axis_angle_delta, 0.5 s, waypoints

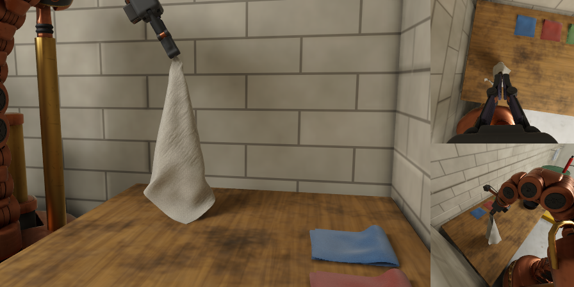R 307 375 367, 30 38 -87, 83 -56 4, 2. Camera 1121 -24 297, -84 52 -15, 53 85 0

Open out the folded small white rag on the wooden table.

position: 2.1 -0.4 5.6; rotation: 0.77 -0.48 -0.42 7.5; gripper: 0.0
